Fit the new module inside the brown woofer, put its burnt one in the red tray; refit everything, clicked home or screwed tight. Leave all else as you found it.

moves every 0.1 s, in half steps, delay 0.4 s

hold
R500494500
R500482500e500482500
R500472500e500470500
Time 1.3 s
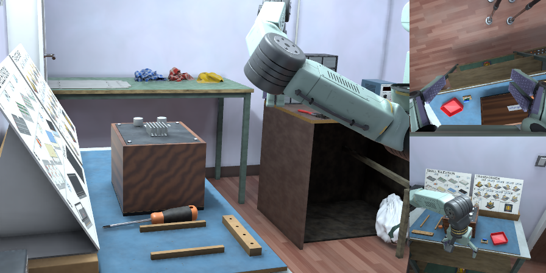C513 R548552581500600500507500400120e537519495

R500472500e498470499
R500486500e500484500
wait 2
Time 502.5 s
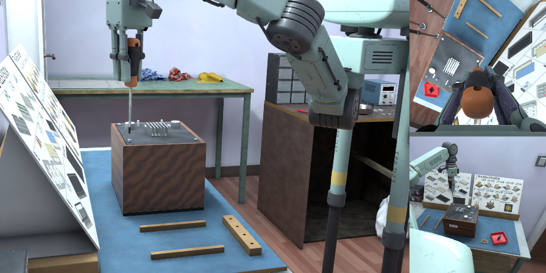C513 R464527512500600500438500422029e547499501

R500518500500478500500
R500516500500498500500
R500510500502544501500
R500504500502586501500
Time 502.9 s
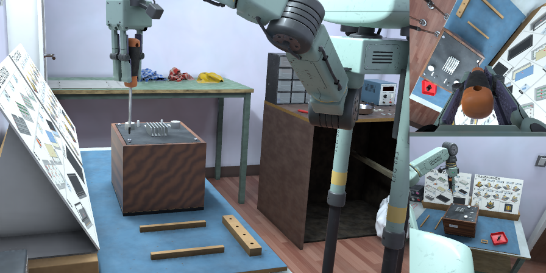C513 R463528512500600500444500417029e547499501

R500502500502608501500
R500502500502612501500
R500502500502612501500
R500502500502610501500
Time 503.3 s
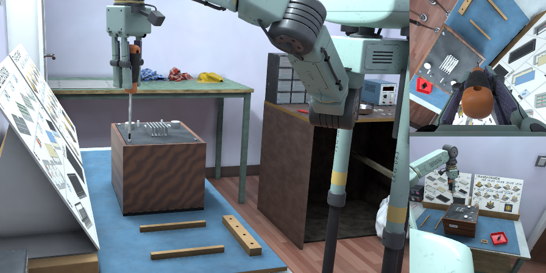C513 R464531512500600500439500421029e547500500

R500502500502612501500e488528489
R500502500502612501500
R500502500500610500500
R500502500500610500500
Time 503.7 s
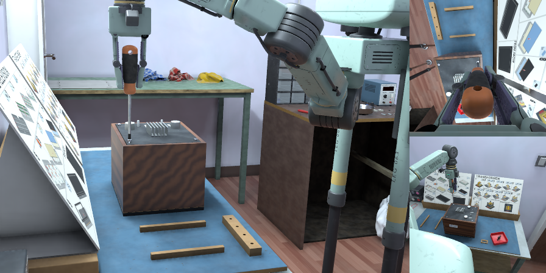C513 R464531512500600500400500498029e545506497

R500502500502612501500e497508496
R499502497503612499500
R498502499501610498500e499500502
R500502500500612500500
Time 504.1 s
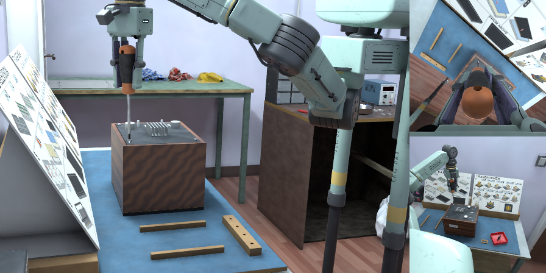C513 R464531512500600500423500564029e543510496

R500502500500608500500e503498499
R498502499500608500500e502496501
R498502499501608498500e499498502
R500502500500610500500e500500500
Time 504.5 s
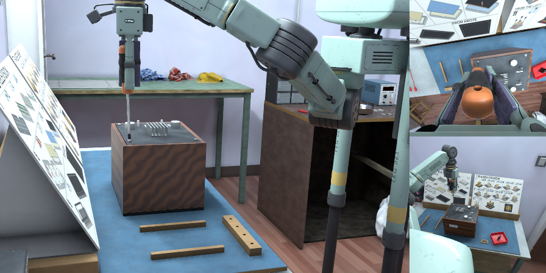C513 R464531512500600500506500600029e542511496

R500502500500612500500e500500500
R500502500500612500500e500500500
R498502499500612500500
R498502499500610500500e497500501
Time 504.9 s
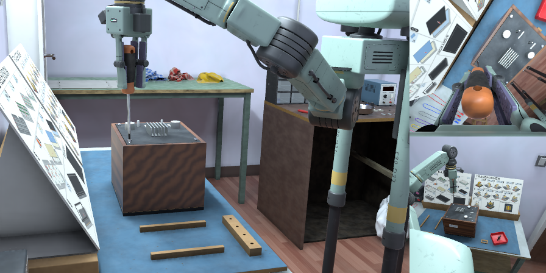C513 R463531511500600500576500565029e543511496

R498502499500610500500e499496502
R500502500500610500500e502498501
R500502500500610500500e500500500
R499502502500612500500e500500500
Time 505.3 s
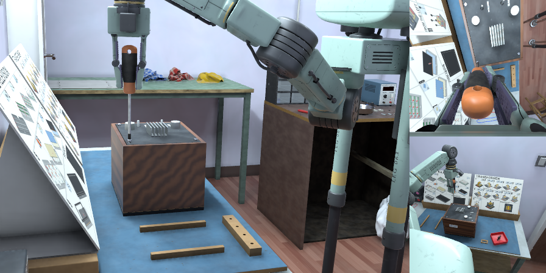C513 R463531512500600500600500499029e542511496

R499502502499610502500e501500498
R499502502499604502500
R500502500500564500500e500500500
R498502499500524500500
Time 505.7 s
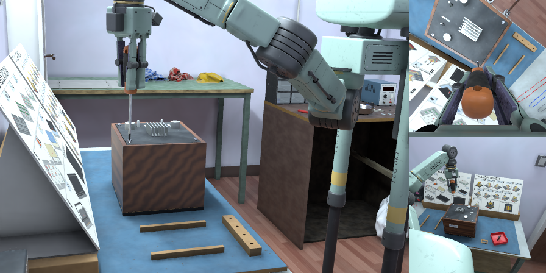C513 R463531512500600501568500426029e542511496

hold
hold
R500496500499490502500
R500490500499474502500
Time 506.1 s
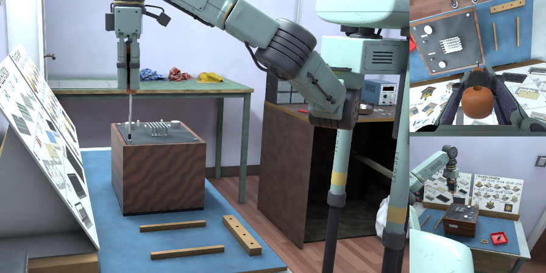C513 R463531512500600500506500400029e542511496

R500490500500442500500
R500496500500412500500
R498500499500398500500
R500498500500396500500
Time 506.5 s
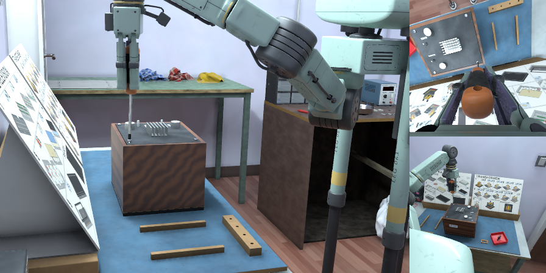C513 R463531512500600500507500400029e542511496

R501498498500396500500
R501500498500394500500
R500500500500392500500e512474511
R500500500500392500500
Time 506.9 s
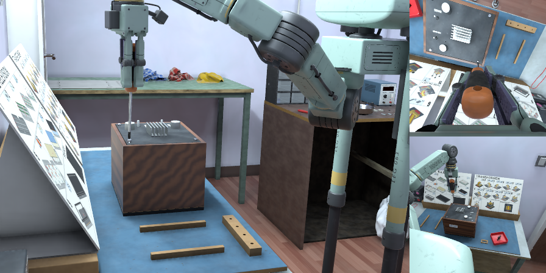C513 R463530512500600500559500420029e544507497

R500498500500396500500e505492503
R503498499500394500500
R501500498500396500500e501502498
R502500501500394500500e499504497
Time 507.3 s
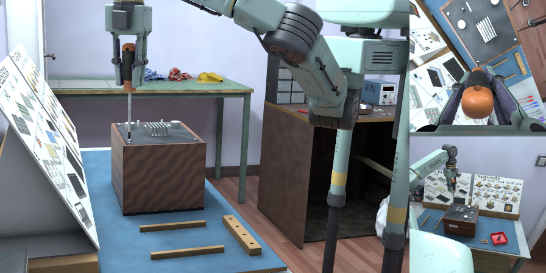C513 R463530511500600500600500494029e547502500

R500500500500396500500e500500500
R500500500500394500500e499502497
R502498501500394500500
R502500501500394500500e499504497
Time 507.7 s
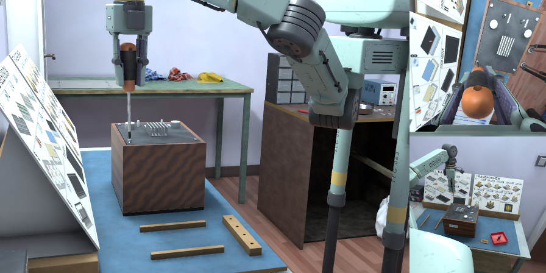C513 R464530511500600500576500565029e547502499

R500498500500394500500
R500500500500394500500e498504499
R502498501500394500500e498502499
R499500502500396500500
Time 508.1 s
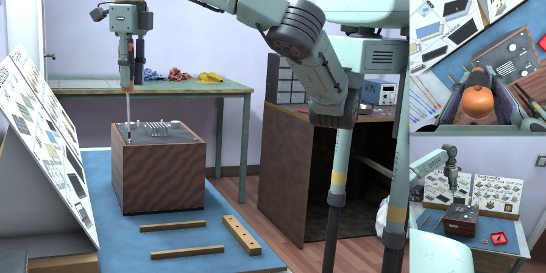C513 R464530511500600500518500598029e547501499

R499500502500396500500e499498502
R499500502500396500500
R500500500500394500500e498502499
R500500500500396500500e496504498
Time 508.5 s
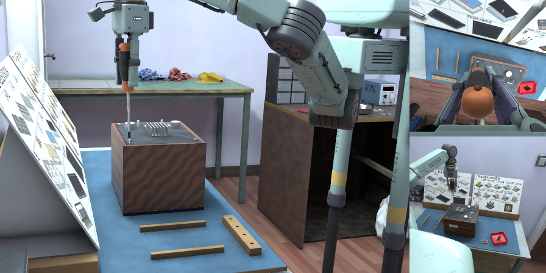C513 R464530512500600500443500582029e547502499

R500506500500424500500
R500510500500458500500
R500506500500520500500
R500504500500578500500
